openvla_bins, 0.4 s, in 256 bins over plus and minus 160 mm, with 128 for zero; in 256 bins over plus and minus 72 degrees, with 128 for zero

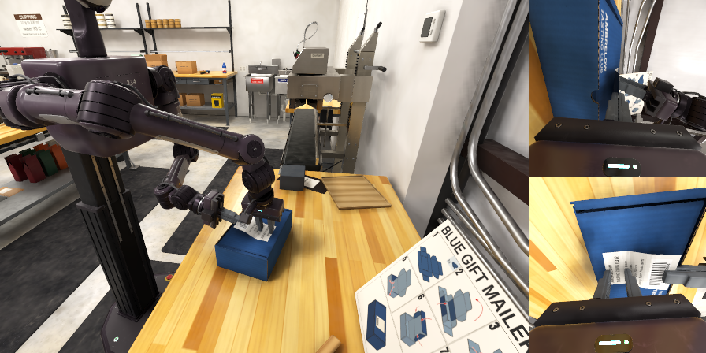R 4 156 780, 9 75 66, -93 -16 32, 24. L -77 137 801, 92 32 -24, 16 -84 -52, 0. Base. Camera 596, 0 -89 -46

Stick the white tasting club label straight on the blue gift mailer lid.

128 128 128 128 128 128 55 128 128 128 128 128 128 35 128 128 128
